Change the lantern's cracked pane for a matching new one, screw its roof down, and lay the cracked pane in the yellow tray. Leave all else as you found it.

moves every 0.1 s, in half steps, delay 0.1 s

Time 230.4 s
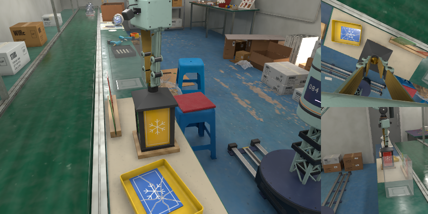C529 R492569422500600500451500587029e588424452

R500500500500500500510
hold
hold
hold
R500500500500494500500
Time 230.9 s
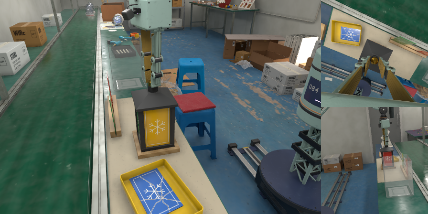C529 R492569422500600500451500587039e588424452

R500500500500466500500
R500500500500436500500
R500500500500422500500
R500500500500418500500
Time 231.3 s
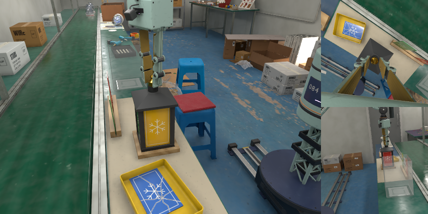C529 R492569422500600500432500574039e588424452

R500500500500418500500
R500500500500418500500
R500500500500420500500
R500500500500420500500
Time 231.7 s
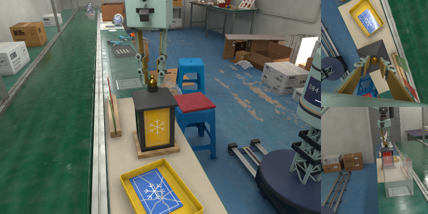C529 R492569422500600500402500522039e588424452

R500500500500418500500
R500500500500418500500
R500500500500420500500
R500500500500420500500
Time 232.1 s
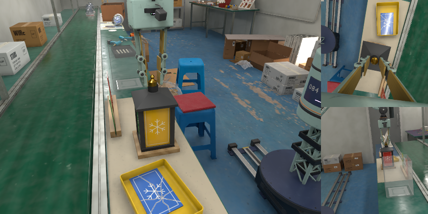C529 R492569422500600500407500463039e589424452

R500500500500418500500
R500500500500418500500
R500500500502420500500
R500500500502420500500
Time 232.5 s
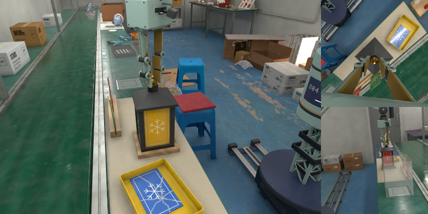C529 R492569422500600500445500417039e589424452

R500500500500418500500
R500500502500418500500
R500500502500418500500
R500500500500418500500
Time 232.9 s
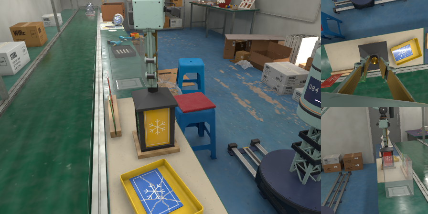C529 R492569422500600500501500400039e589424452

R500500500500420500500
R500500500500420500500
R500500500500418500500
R500500500500418500500
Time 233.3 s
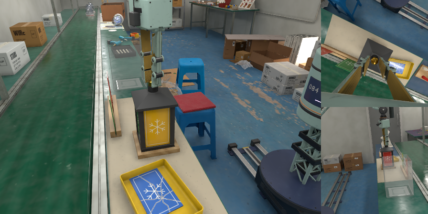C529 R492569422500600500558500418039e589424452

R500500500502420500500
R500500500502420500500
R500500498500418500500
R500500500500418500500
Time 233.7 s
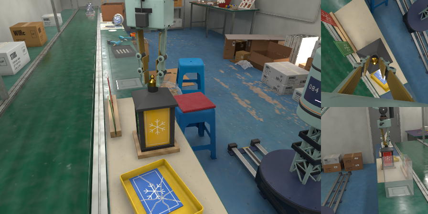C529 R492569422500600501594501466039e589424452

R500500500500420500500
R500500500500420500500
R500500500500420500500
R500500500500418500500
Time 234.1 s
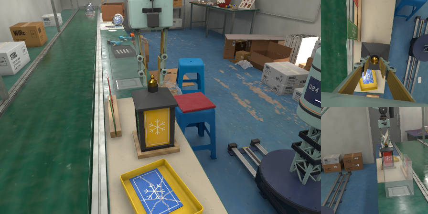C529 R492569422500600500597500525039e589424452

R500500500500418500500
R500500500500418500500
R500500500500420500500
R500500500500420500500
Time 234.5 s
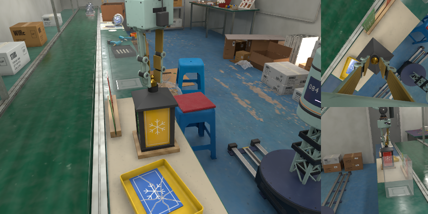C529 R492569422500600500565500576039e589424452

R500500500500418500500
R500500500500418500500
R500500500502424500500
R500500500500452500500
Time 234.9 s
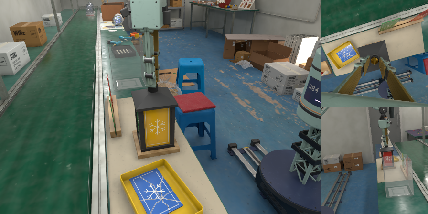C529 R492569422500600500511500599039e589424452

hold
hold
R500500500500502500461
hold
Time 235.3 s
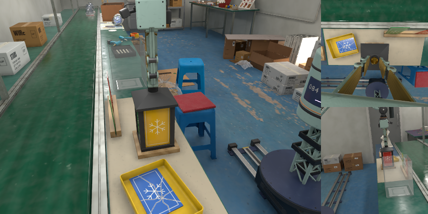C529 R492569422500600500490500599039e589424452

hold
hold
hold
hold
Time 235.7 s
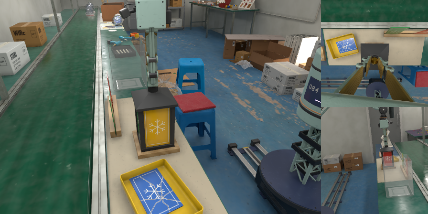C529 R492569422500600500490500600029e589424452

R500500500500504500500
R500500500500532500500
R500500500500564500500
R500500500500580500500
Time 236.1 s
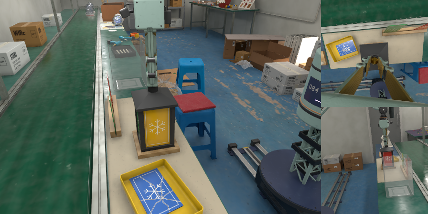C529 R492569422500600500506500600028e589424452

R500500500500582500500
R500500500500582500500
R500500500500582500500
R500500500500582500500
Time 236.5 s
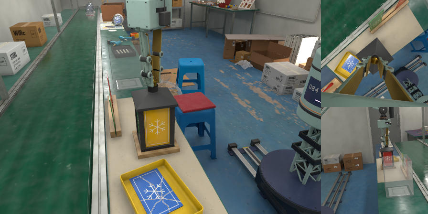C529 R492569422500600500562500579028e589424452

R500500500500580500500
R500500500500580500500
R500500500500582500500
R500500500500582500500
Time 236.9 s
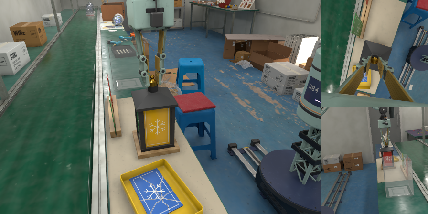C529 R492569422500600500595500530028e589424452

R500500500500582500500
R500500500500582500500
R500500500500582500500
R500500500500580500500
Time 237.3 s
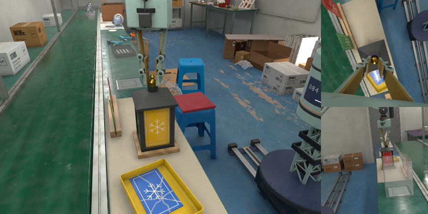C529 R492569422500600500595500470028e589424452

R500500500500580500500
R500500500500582500500
R500500500500582500500
R500500500500582500500
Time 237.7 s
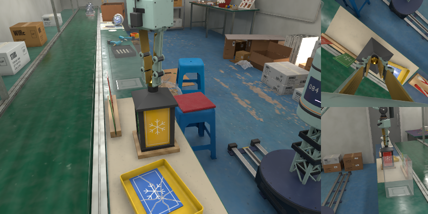C529 R492569422500600500562500422028e588424452

R500500500500582500500
R500500500500582502500
R500500500500580502500
R500500500500580500500
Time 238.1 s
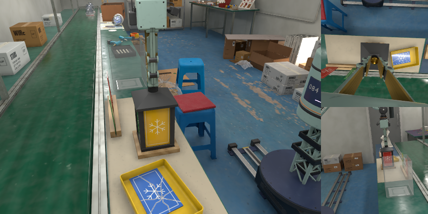C529 R492569422500600500506500400028e589424452

R500500500500582500500
R500500500500582500500
R500500500500580500500
R500500500498582500500
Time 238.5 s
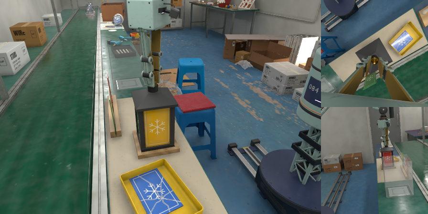C529 R492569422500600501449501414028e589424451

R500500500498582500500
R500500500500582500500
R500500500500580500500
R500500500500580500500
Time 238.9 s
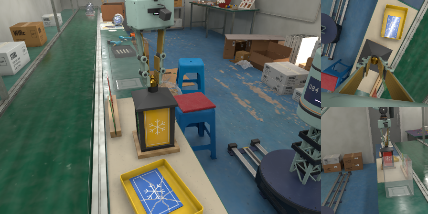C529 R492569422500600501409500458028e588424452

R500500500500582500500
R500500500500582502500
R500500500500582502500
R500500500500582500500
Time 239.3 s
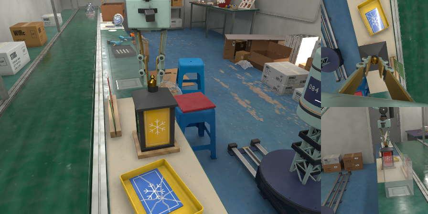C529 R492569422500600500401500517028e588424452

R500500500500582500500
R500500500500580500500
R500500500500580500500
R500500500500576502500
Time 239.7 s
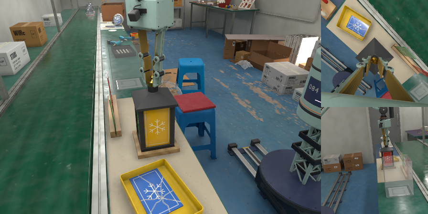C529 R492569422500600500428500570028e588424452

R500500500500548500500
R500500500500518500500
hold
hold
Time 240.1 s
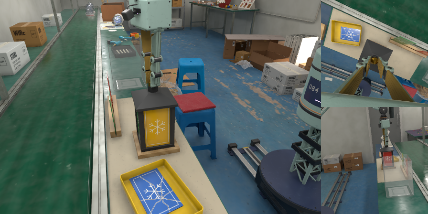C529 R492569422500600500452500588028e588424452

R500500500500500500511
hold
hold
hold
R500500500500494500500
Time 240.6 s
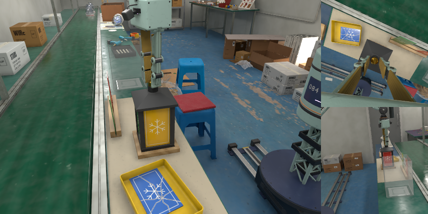C529 R492569422500600500452500588040e588424452

R500500500500466500500
R500500500500434500500
R500500500500418500500
R500500500500418500500
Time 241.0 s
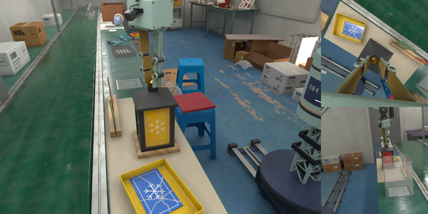C529 R492569422500600500432500573040e588424452

R500500500500418500500
R500500500500418500500
R500500500500418500500
R500500500500418500500
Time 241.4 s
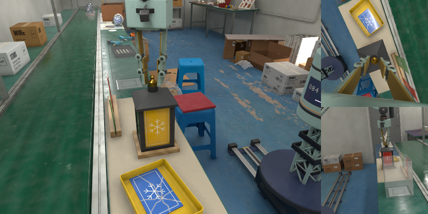C529 R492569422500600500402500521040e588424452

R500500500500418500500
R500500500500416500500
R500500500500416500500
R500500500500418500500
